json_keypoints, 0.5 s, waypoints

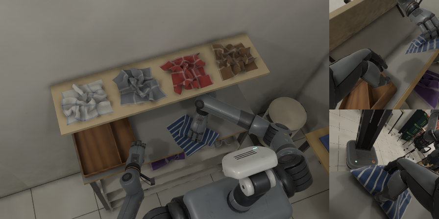R 497 -140 28, 8 -7 -99, -73 67 -11, 68, tips 17 5 124, 28 90 125, 6 89 125, -16 87 121. L 471 168 77, 41 -20 -89, -81 37 -46, 26, tips 16 -26 123, 25 -68 125, 6 -68 124, -14 -68 121. Base. Camera -73 291 1501, 44 -19 -88, -34 -94 3
{"right": {"points": [487.3, -131.5, 147.6, 529.5, -169.2, 32.9, 465.0, -109.8, 23.6], "thumb": [17.0, 5.1, 123.8], "index": [27.5, 90.1, 124.5], "middle": [5.6, 89.3, 124.9], "ring": [-16.2, 87.3, 120.8]}, "left": {"points": [421.8, 191.8, 184.1, 452.7, 176.1, 67.0, 489.6, 159.0, 88.0], "thumb": [16.5, -25.8, 123.4], "index": [25.4, -68.0, 124.9], "middle": [5.6, -68.1, 124.5], "ring": [-14.5, -68.4, 121.2]}, "base": [0.0, 0.0, 0.000]}

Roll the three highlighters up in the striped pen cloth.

{"right": {"points": [494.4, -138.7, 148.7, 538.8, -166.1, 34.6, 476.8, -128.2, 24.9], "thumb": [17.0, 11.7, 123.9], "index": [27.5, 87.3, 124.8], "middle": [5.6, 88.8, 124.9], "ring": [-16.3, 85.2, 120.7]}, "left": {"points": [421.7, 191.7, 184.4, 452.5, 176.0, 67.2, 489.6, 158.8, 88.3], "thumb": [16.6, -26.3, 123.4], "index": [25.3, -67.2, 124.9], "middle": [5.6, -68.2, 124.4], "ring": [-14.4, -68.5, 121.2]}}
